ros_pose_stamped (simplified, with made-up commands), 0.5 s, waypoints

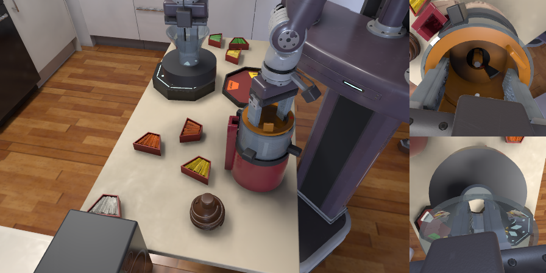R 360 -259 304, -1 0 -100, 76 -66 -1, 18. L 291 -28 204, 0 -1 -100, -99 16 0, 73. Base. Camera 709 297 678, -40 -56 -72, -81 58 0
right_pose: {position: {x: 0.3598, y: -0.2593, z: 0.3043}, orientation: {x: -0.910, y: -0.415, z: 0.004, w: 0.003}}
right_gripper: {position: 0.0181}
left_pose: {position: {x: 0.2914, y: -0.0282, z: 0.2037}, orientation: {x: 0.650, y: -0.760, z: 0.002, w: 0.002}}
left_gripper: {position: 0.0733}
base: {forward: 0.0000, left: 0.0000, turn_left: 0.000}

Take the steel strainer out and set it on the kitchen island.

right_pose: {position: {x: 0.3599, y: -0.2590, z: 0.3055}, orientation: {x: -0.910, y: -0.415, z: 0.004, w: 0.002}}
right_gripper: {position: 0.0220}
left_pose: {position: {x: 0.2937, y: -0.0250, z: 0.2757}, orientation: {x: 0.649, y: -0.761, z: 0.004, w: 0.000}}
left_gripper: {position: 0.0771}
base: {forward: 0.0000, left: 0.0001, turn_left: 0.000}
